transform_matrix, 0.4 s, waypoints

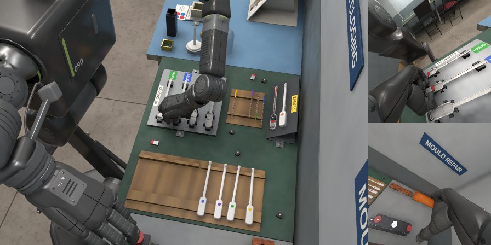R 311 -383 494, 0 0 -100, 100 0 0, 96, tips 15 -12 123, 21 106 124, 4 106 125, -13 107 122, -28 104 102. L 207 182 18, -2 9 -100, 98 21 0, 10, tips 17 -29 107, 18 -65 108, 6 -43 74, -9 -40 66, -22 -40 58. Base. Camera 532 -590 1102, -22 56 -80, 93 36 0
right matrix: 0.000 1.000 -0.001 0.311 1.000 0.000 0.003 -0.383 0.003 -0.001 -1.000 0.494; gripper: 0.096; thumb: 0.015 -0.012 0.123; index: 0.021 0.106 0.124; middle: 0.004 0.106 0.125; ring: -0.013 0.107 0.122; little: -0.028 0.104 0.102
left matrix: -0.212 0.977 -0.023 0.207 0.973 0.214 0.090 0.182 0.093 -0.003 -0.996 0.018; gripper: 0.010; thumb: 0.017 -0.029 0.107; index: 0.018 -0.065 0.108; middle: 0.006 -0.043 0.074; ring: -0.009 -0.040 0.066; little: -0.022 -0.040 0.058
base: 0.000 0.000 0.000

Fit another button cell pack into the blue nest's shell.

right matrix: 0.000 1.000 -0.002 0.311 1.000 0.000 0.003 -0.383 0.003 -0.002 -1.000 0.494
left matrix: -0.187 0.982 -0.007 0.214 0.982 0.187 0.032 0.182 0.033 -0.001 -0.999 0.025; gripper: 0.002; thumb: 0.017 -0.034 0.107; index: 0.019 -0.057 0.108; middle: 0.006 -0.044 0.074; little: -0.022 -0.039 0.059
